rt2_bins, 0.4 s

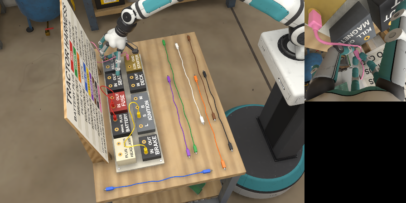R 813 -251 91, 56 0 -83, 83 0 56, 22, tips 0 -18 146, 111 -36 131, 11 16 147, -11 16 147, -113 -36 129. Base. Camera 731 747 1171, -6 -55 -84, -98 18 -5

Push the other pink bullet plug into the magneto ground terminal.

0 123 128 131 129 172 128 244 128 128 128 128 128 128 127 127 127 129 127 127 128 128 128 128 128 128
